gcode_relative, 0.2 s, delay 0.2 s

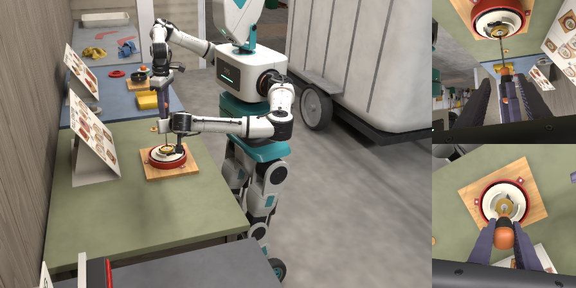R 433 -12 1100, 0 0 -100, 70 72 0, 29. L 458 121 1105, -16 -87 -47, 98 -18 0, 48. Base. Camera 885 1314 1745, -40 -77 -50, -89 46 0

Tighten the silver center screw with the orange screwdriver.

T1 G91 G1 X1.2 Y-0.5 Z0.0 A0.0 B0.1 C24.9 S0.0
